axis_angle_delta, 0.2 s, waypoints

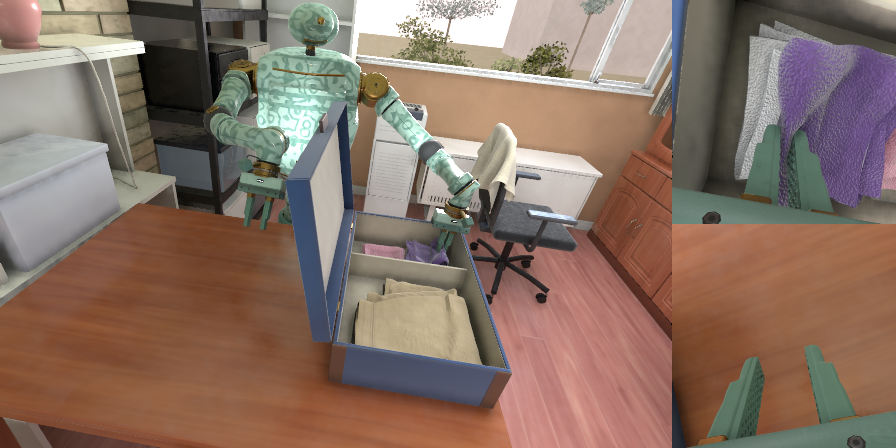R 677 -67 225, 52 -11 -85, -23 -97 -1, 34. L 504 486 84, 12 -10 -99, -9 -99 9, 8. Base. Camera 1436 118 709, -85 2 -52, -3 100 9

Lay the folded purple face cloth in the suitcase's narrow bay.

right position: 0.1 -0.1 0.0
left position: 0.1 0.1 -0.3; rotation: 1.00 0.05 0.02 0.6; gripper: 0.4
base: 0.0 0.0 0.0
